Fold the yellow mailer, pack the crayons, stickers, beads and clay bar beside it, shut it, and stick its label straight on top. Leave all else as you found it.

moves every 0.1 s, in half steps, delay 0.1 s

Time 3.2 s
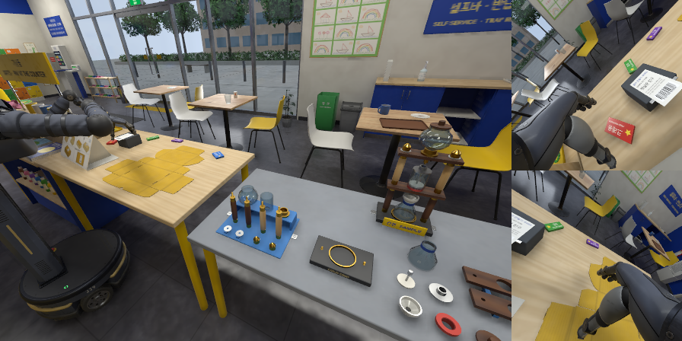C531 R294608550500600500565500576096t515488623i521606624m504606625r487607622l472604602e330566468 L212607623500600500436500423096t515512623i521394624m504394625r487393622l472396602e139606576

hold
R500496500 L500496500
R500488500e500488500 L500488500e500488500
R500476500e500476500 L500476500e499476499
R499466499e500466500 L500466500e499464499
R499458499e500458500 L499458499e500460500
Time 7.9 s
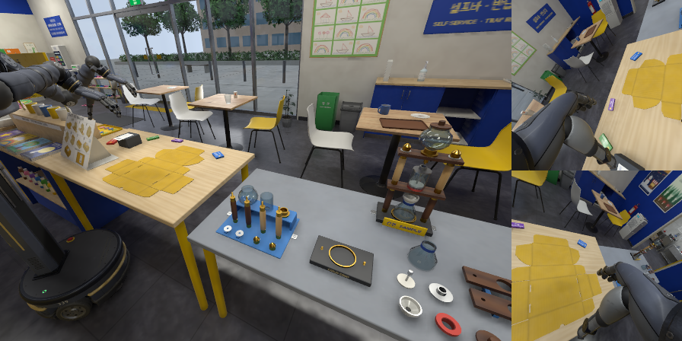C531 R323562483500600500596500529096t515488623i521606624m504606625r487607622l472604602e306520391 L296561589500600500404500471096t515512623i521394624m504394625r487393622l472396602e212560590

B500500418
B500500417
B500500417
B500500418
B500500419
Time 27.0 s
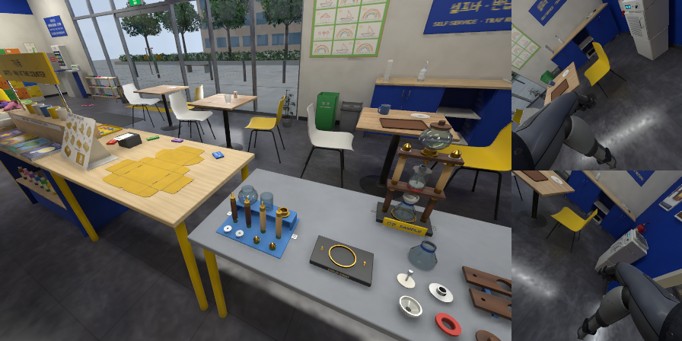C531 R927562361500600500546500589096t515488623i521606624m504606625r487607622l472604602e980520291 L832560415500600500454500411096t515512623i521394624m504394625r487393622l472396602e771560354

B523500513
B526500516
B529500517
B533500520
B536501523
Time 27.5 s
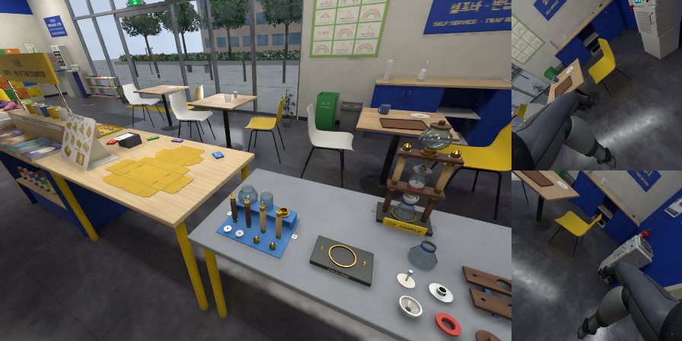C531 R928562378500600500541500591096t515488623i521606624m504606625r487607622l472604602e985520312 L829560427500600500459500409096t515512623i521394624m504394625r487393622l472396602e771560363

B538501525
B541501525
R499500501 L497500500 B545501527
B547501530
B550501531
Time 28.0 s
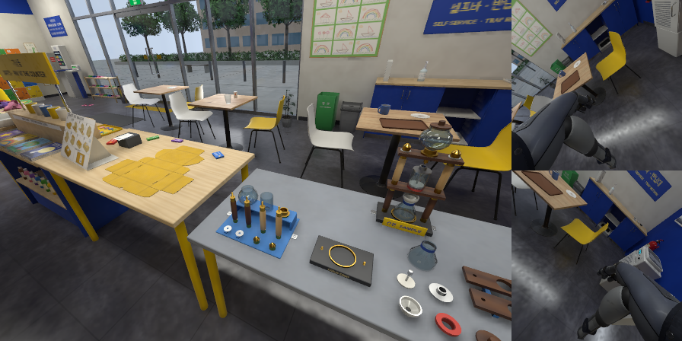C531 R925562406500600500532500595096t515488623i521606624m504606625r487607622l472604602e988520348 L821560444500600500469500405096t515512623i521394624m504394625r487393622l472396602e771560375

B552501533
B555502535
B557502537
B559502537
B561502538
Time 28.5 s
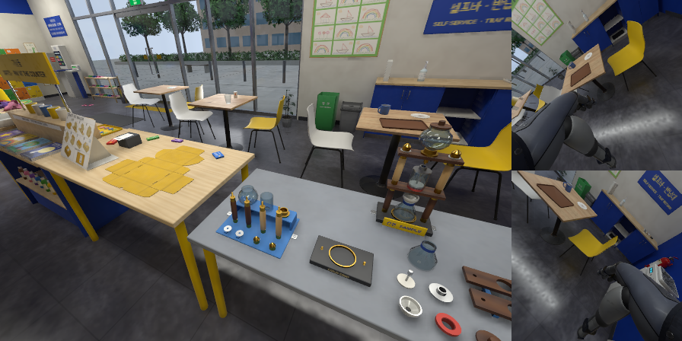C531 R917562443500600500519500598096t515488623i521606624m504606625r487607622l472604602e988520394 L809560467500600500481500402096t515512623i521394624m504394625r487393622l472396602e768560391

B563502540
B565503541
B567503542
B568503542
B569503542
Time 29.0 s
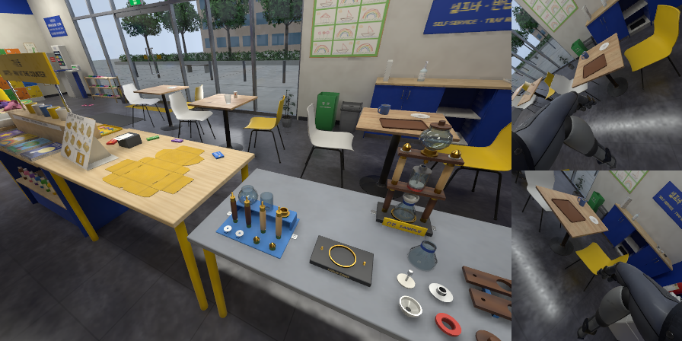C531 R901562484500600500503500600096t515488623i521606624m504606625r487607622l472604602e979520448 L791560491500600500497500400096t515512623i521394624m504394625r487393622l472396602e763560410

B570503544
B572503544
B573503545
R497500500 B573503546
B573504546
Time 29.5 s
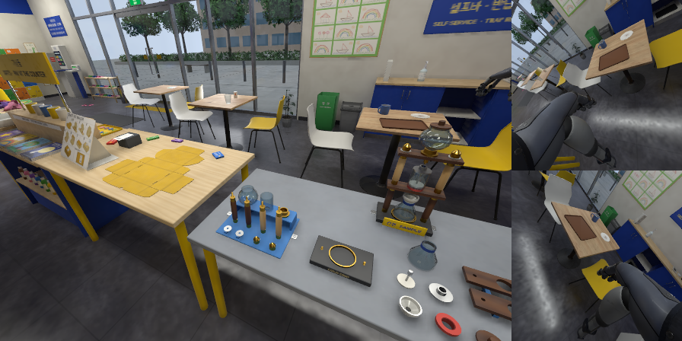C531 R877562526500600500485500599096t515488623i521606624m504606625r487607622l472604602e959520504 L768560514500600500515500401096t515512623i521394624m504394625r487393622l472396602e753560429

B574504546
B574504545
B574503545
B574503545
B574504546
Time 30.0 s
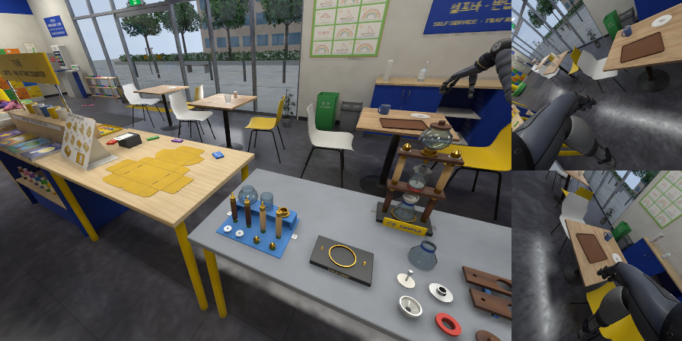C531 R844562565500600500468500595096t515488623i521606624m504606625r487607622l472604602e929520558 L739560533500600500532500405096t515512623i521394624m504394625r487393622l472396602e740560447

B574504547
B573504544
B572503543
B571503543
B570503543
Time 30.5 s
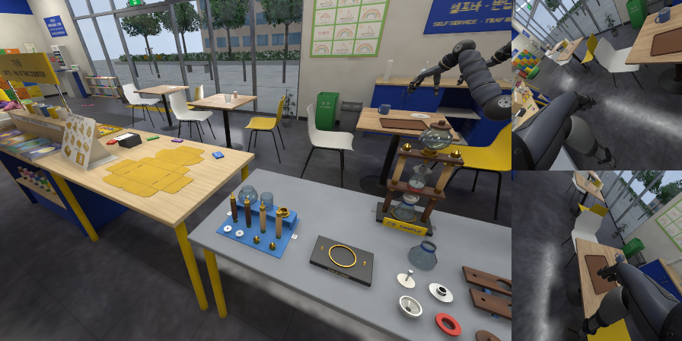C531 R805562596500600500451500587096t515488623i521606624m504606625r487607622l472604602e889520605 L707561546500600500549500413096t515512623i521394624m504394625r487393622l472396602e724560461

B569503542
B567503541
B566503540
B564503538
B562502537
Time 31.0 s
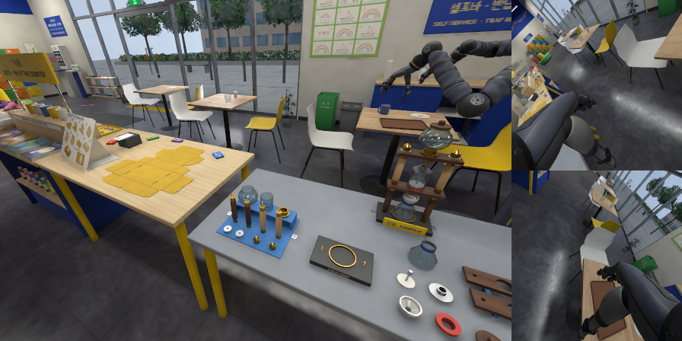C531 R764562619500600500437500578096t515488623i521606624m504606625r487607622l472604602e846520641 L676561552500600500563500422096t515512623i521394624m504394625r487393622l472396602e707560472

B561502535
B559502535
B556502534
B554502532
B551502530
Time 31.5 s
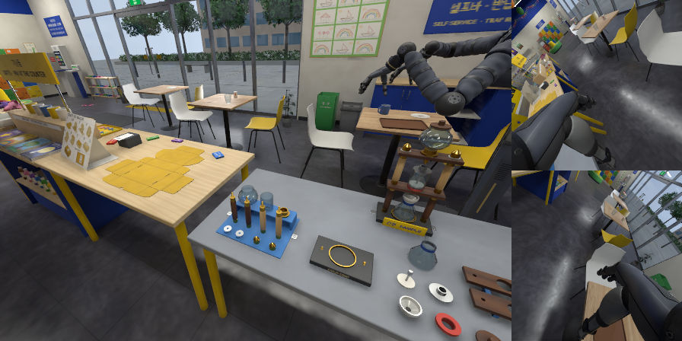C531 R726562633500600500427500568096t515488623i521606624m504606625r487607622l472604602e805520666 L649561554500600500574500432096t515512623i521394624m504394625r487393622l472396602e691560479

B549501529
B546501526
B543501526
B541501524
B538501522
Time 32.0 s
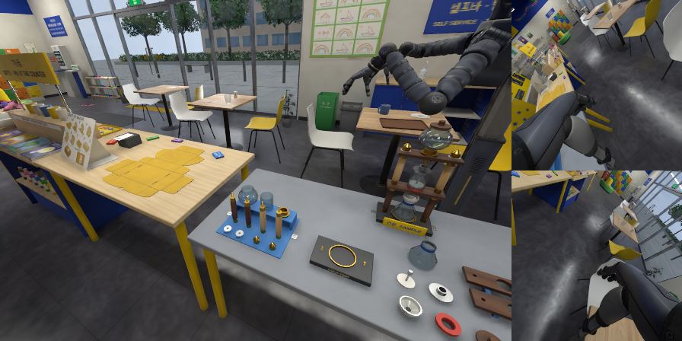C531 R695562640500600500419500559096t515488623i521606624m504606625r487607622l472604602e771520682 L627561553500600500581500441096t515512623i521394624m504394625r487393622l472396602e678560483

B534501520
B531501518
R504498502 L503498500 B529500516
B525500514
B522500513
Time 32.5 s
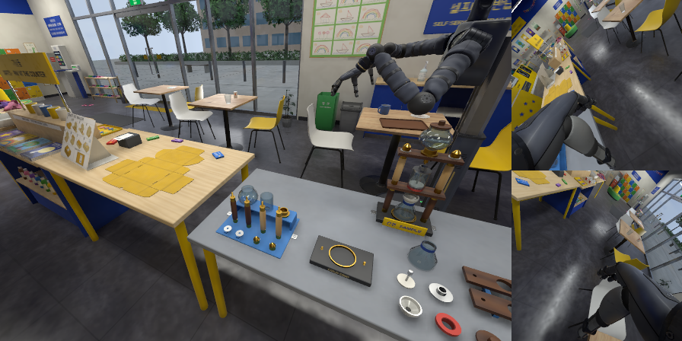C531 R673562643500600500415500553096t515488623i521606624m504606625r487607622l472604602e747520690 L612561551500600500585500447096t515512623i521394624m504394625r487393622l472396602e669560485

B518500511
B515500509
R503498497 B512500508
B508500507
B504500505
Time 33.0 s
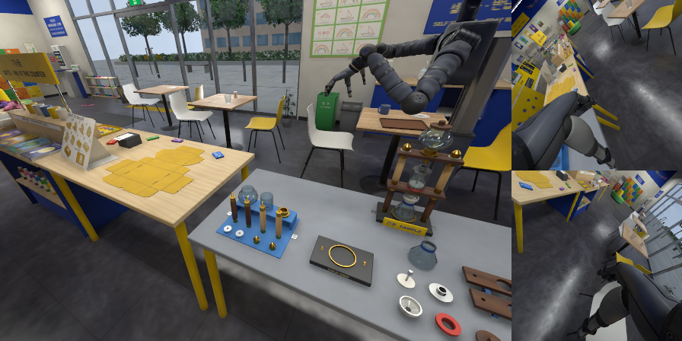C531 R663562644500600500413500550096t515488623i521606624m504606625r487607622l472604602e737520693 L605561550500600500587500451096t515512623i521394624m504394625r487393622l472396602e665560486

B502500503
B505500502
B511500501
B518500500
B526500499
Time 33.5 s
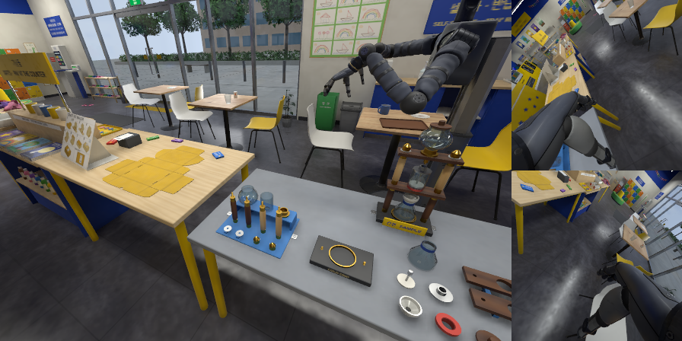C531 R660561644500600500413500549096t515488623i521606624m504606625r487607622l472604602e731520696 L603560550500600500587501451096t515512623i521394624m504394625r487393622l472396602e661560488

B533500498
B538500497
R499502501 B543500497
B549500497
B555500498
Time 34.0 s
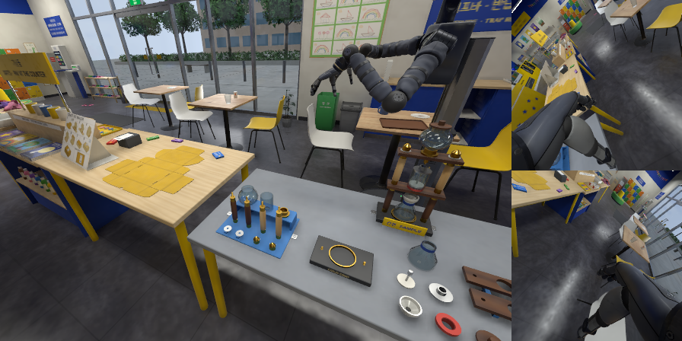C531 R641562655500600500413500549096t515488623i521606624m504606625r487607622l472604602e712520707 L584560561500600500587500451096t515512623i521394624m504394625r487393622l472396602e641560499

B559500498
B562500498
B565500499
B568500499
B569499499
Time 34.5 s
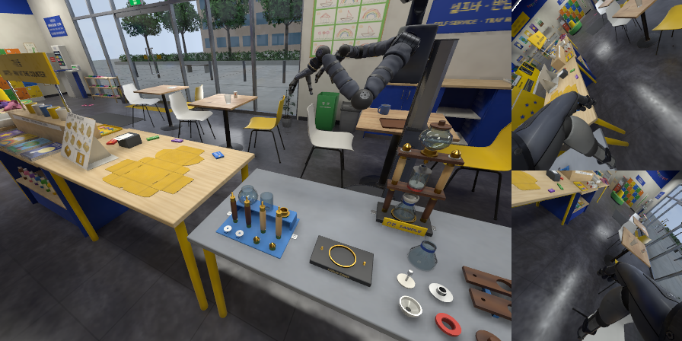C531 R611562672500600500413500549096t515488623i521606624m504606625r487607622l472604602e682520724 L554560578500600500587500451096t515512623i521394624m504394625r487393622l472396602e610560517

B570499498
B571500500
B570500501
L500500500 B568500499
B567500499
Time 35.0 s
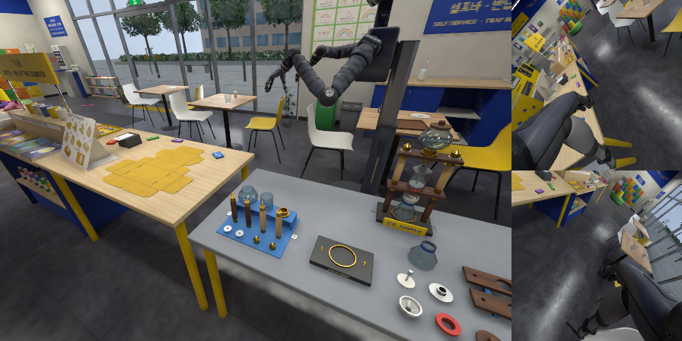C531 R578562692500600500413500550096t515488623i521606624m504606625r487607622l472604602e649520743 L520561598500600500587500450096t515512623i521394624m504394625r487393622l472396602e576560536

B564500500
B560500499
B557500499
B553500499
B547500500
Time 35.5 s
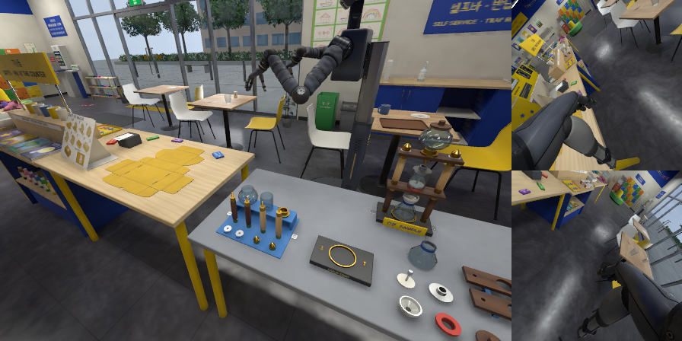C531 R548562709500600500413500550096t515488623i521606624m504606625r487607622l472604602e621520760 L490561616500600500587500450096t515512623i521394624m504394625r487393622l472396602e548560553

B541500500
B535500500
B529500499
B523500499
B516500500
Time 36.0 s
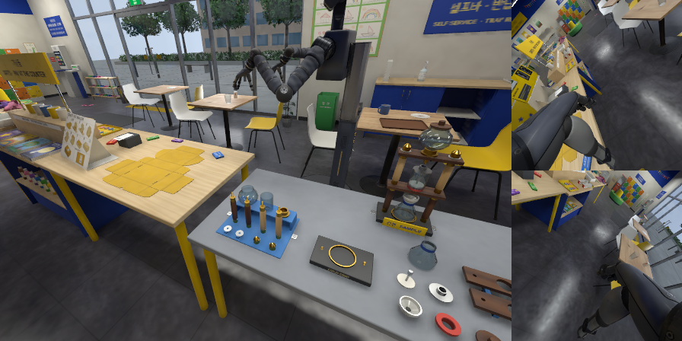C531 R531562719500600500413500550096t515488623i521606624m504606625r487607622l472604602e605520769 L473561626500600500587500450096t515512623i521394624m504394625r487393622l472396602e531560562

B508500501
hold
hold
hold
hold
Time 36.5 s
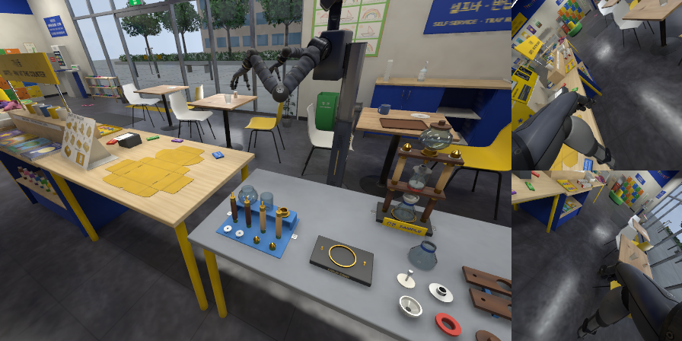C531 R529562720500600500413500550096t515488623i521606624m504606625r487607622l472604602e603520770 L471560627500600500587500450096t515512623i521394624m504394625r487393622l472396602e530560563

hold
hold
hold
hold
hold
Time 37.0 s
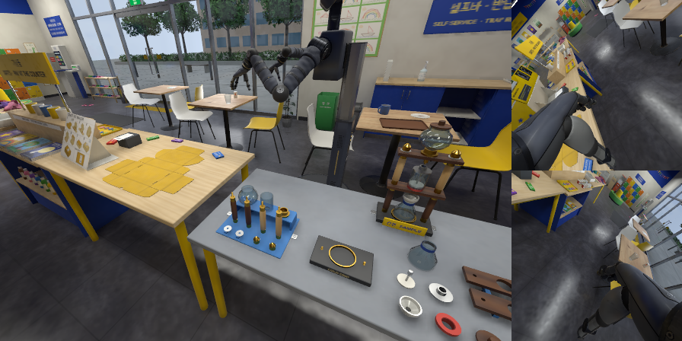C531 R529562720500600500413500550096t515488623i521606624m504606625r487607622l472604602e603520770 L470561627500600500587500450096t515512623i521394624m504394625r487393622l472396602e530560563

hold
B502500500
B508500500
B517500500
B527500499
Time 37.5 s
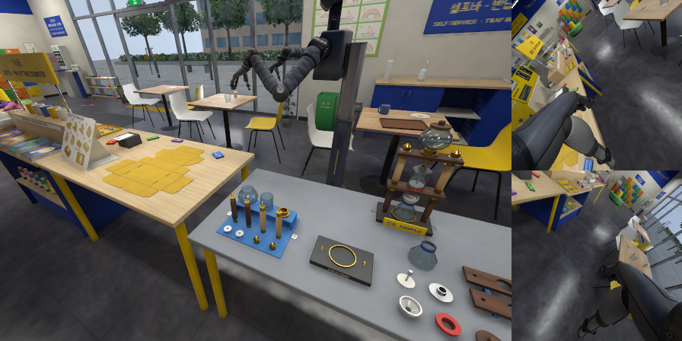C531 R527562721500600500413500550096t515488623i521606624m504606625r487607622l472604602e599520772 L469560628500600500587500450096t515512623i521394624m504394625r487393622l472396602e527560565

B537500499
B545500499
B552500499
B557500499
B561500499
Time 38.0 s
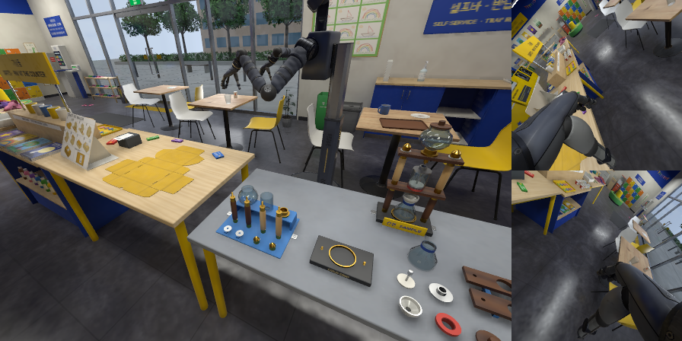C531 R506562733500600500413500550096t515488623i521606624m504606625r487607622l472604602e577520785 L448560640500600500587500450096t515512623i521394624m504394625r487393622l472396602e504560578

B565500499
B567500500
B567500500
B565500500
B562500500
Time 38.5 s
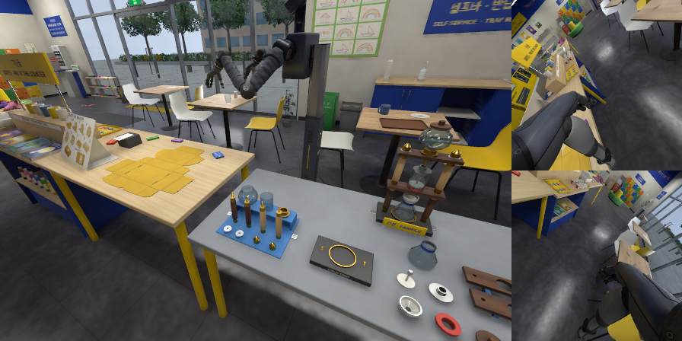C531 R474562752500600500413500550096t515488623i521606624m504606625r487607622l472604602e546520803 L416561659500600500587500450096t515512623i521394624m504394625r487393622l472396602e473560596

B558500500
B552500500
B546500500
B538500500
B529500500
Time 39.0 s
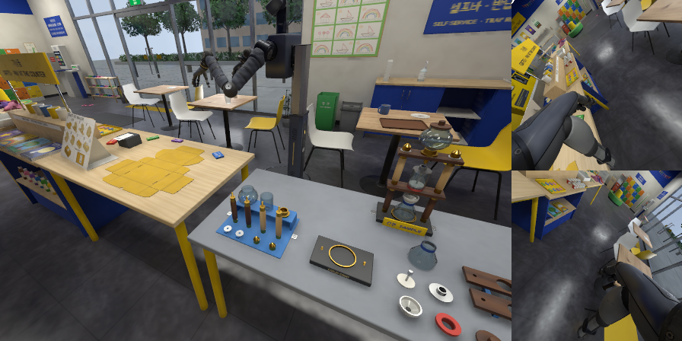C531 R449562767500600500413500550096t515488623i521606624m504606625r487607622l472604602e522520817 L390561673500600500587500450096t515512623i521394624m504394625r487393622l472396602e449560610

B519500500
B510500500
B503500502
B503500507
B506500514
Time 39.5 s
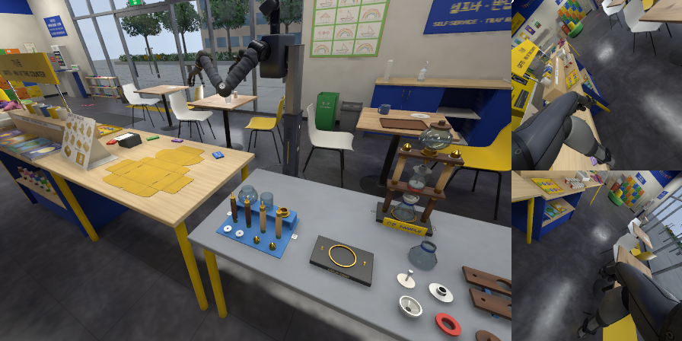C531 R443562770500600500413500550096t515488623i521606624m504606625r487607622l472604602e516520819 L385560676500600500587500450096t515512623i521394624m504394625r487393622l472396602e444560612

B509500521
L494504500 B512500527
R496502498 B515500533
B518500539
B521501545
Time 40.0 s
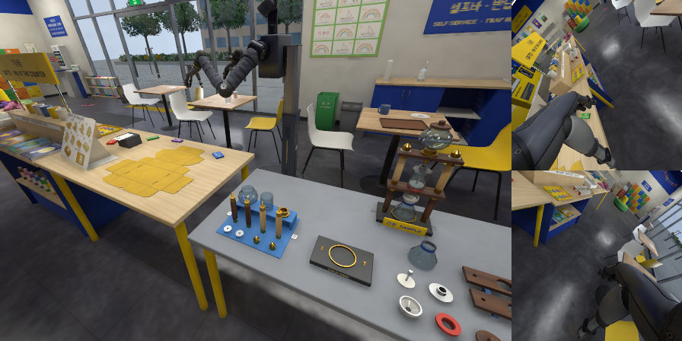C531 R429562763500600500409500541096t515488623i521606624m504606625r487607622l472604602e495520819 L381560664500600500591500459096t515512623i521394624m504394625r487393622l472396602e447560605

L499500499 B523501550
B525501554
L499502499 B528501559
R499500499 B530502565
L500500497 B532502569
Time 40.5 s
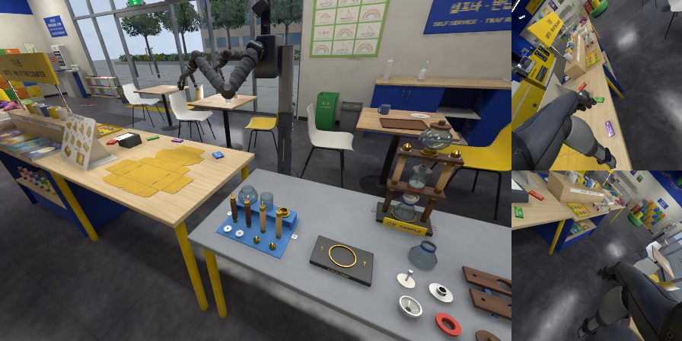C531 R404562744500600500402500521096t515488623i521606624m504606625r487607622l472604602e454520812 L377560637500600500598500479096t515512623i521394624m504394625r487393622l472396602e454560592

B534502571
B535502574
R499500499 B536503578
B537503580
B538503580
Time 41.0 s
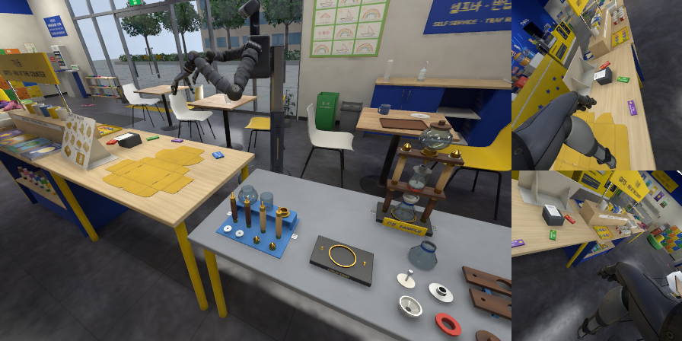C531 R376562709500600500400500492096t515488623i521606624m504606625r487607622l472604602e404520788 L381560599500600500600500508096t515512623i521394624m504394625r487393622l472396602e468560578

B539503580
B539503582
B539503582
B538503582
B538503581
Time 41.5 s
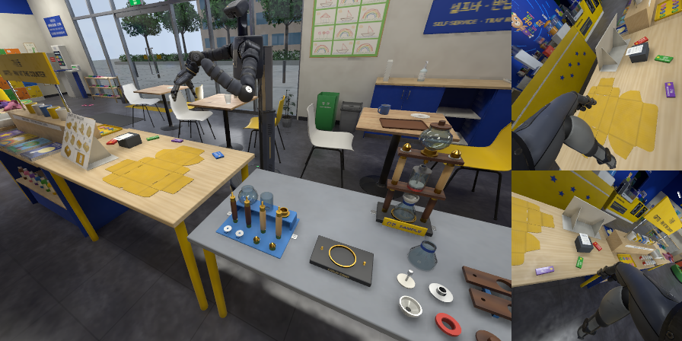C531 R357562663500600500408500462096t515488623i521606624m504606625r487607622l472604602e359520748 L397560561500600500592500539096t515512623i521394624m504394625r487393622l472396602e486560568

B537503579
B536503577
B535503574
B534503571
B532503567
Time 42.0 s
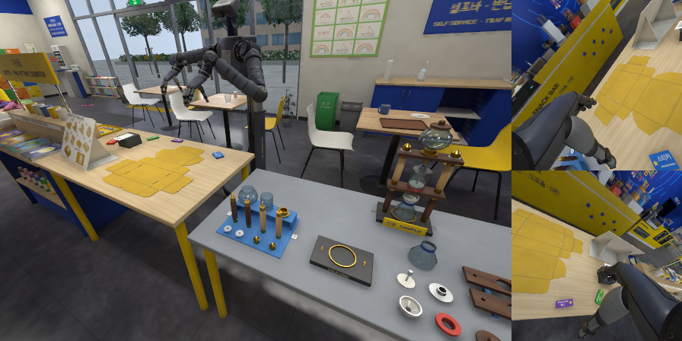C531 R355562617500600500423500436096t515488623i521606624m504606625r487607622l472604602e332520699 L423560531500600500576500565096t515512623i521394624m504394625r487393622l472396602e505560565

B530502563
B528502558
B526502555
B524502550
B521502544
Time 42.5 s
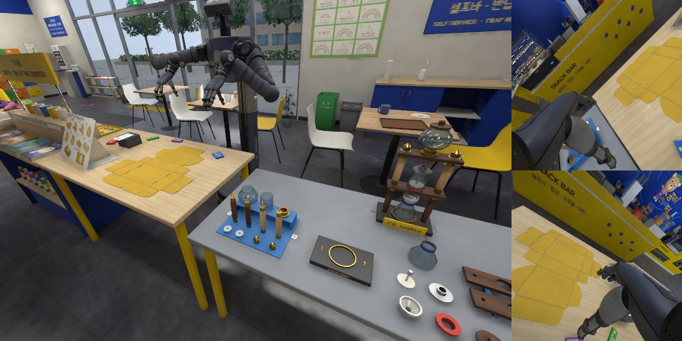C531 R362562581500600500441500419096t515488623i521606624m504606625r487607622l472604602e321520657 L449561513500600500559500581096t515512623i521394624m504394625r487393622l472396602e520560566

R500498503 L499500501 B518501538
B516501532
B513501527
B509501522
R500500503 B506501516
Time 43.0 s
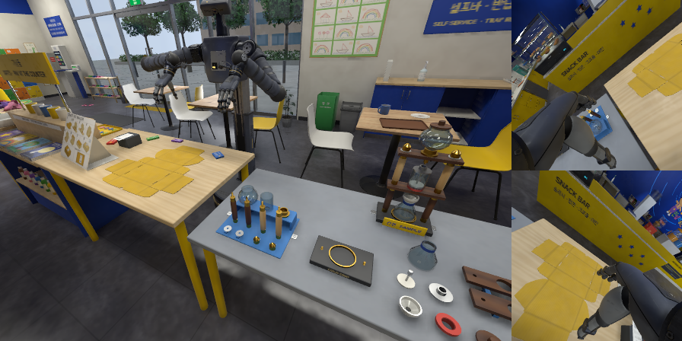C531 R369562563500600500452500413096t515488623i521606624m504606625r487607622l472604602e319520635 L464561506500600500548500588096t515512623i521394624m504394625r487393622l472396602e527560568

L499498501 B504501510
hold
hold
hold
R499500501
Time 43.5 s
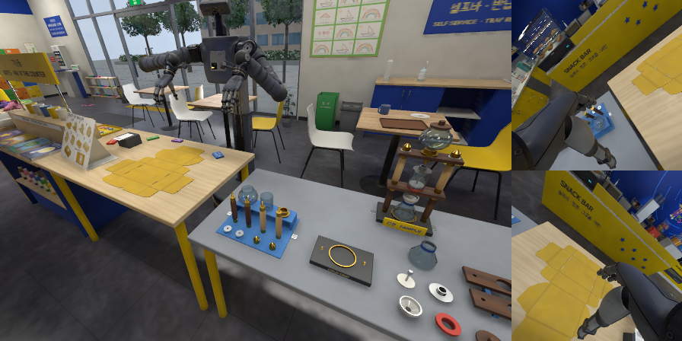C531 R371562560500600500453500412096t515488623i521606624m504606625r487607622l472604602e318520632 L466561506500600500546500589096t515512623i521394624m504394625r487393622l472396602e528560568

hold
hold
hold
hold
B500500500
R500504500 L500504500
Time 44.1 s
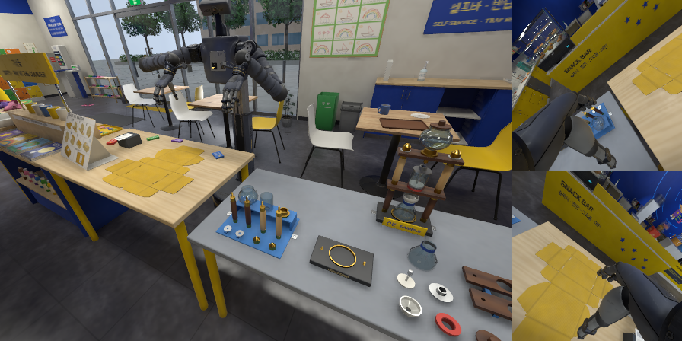C531 R371562560500600500454500411096t515488623i521606624m504606625r487607622l472604602e318520632 L467561506500600500546500589096t515512623i521394624m504394625r487393622l472396602e528560568

R500516500e500516500 L500516500e500516500
R500528500e500530500 L500528500e499530499
R500538500e500538500 L500538500e500538500
R500544500e500542500 L500544500e503540503
R500550500e500546500 L500550500e503544506
